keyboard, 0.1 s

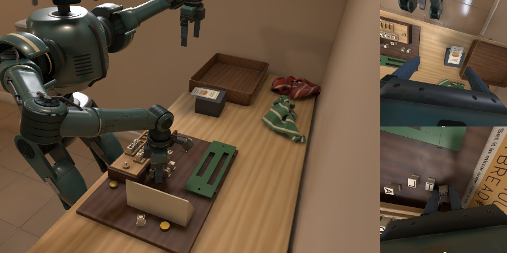R -57 673 731, 0 100 0, 6 0 -100, 26. L 24 380 1169, 0 100 0, 38 0 92, 110. Base. Camera 715, 3 55 83, 100 -6 0

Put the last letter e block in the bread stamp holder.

R> w1
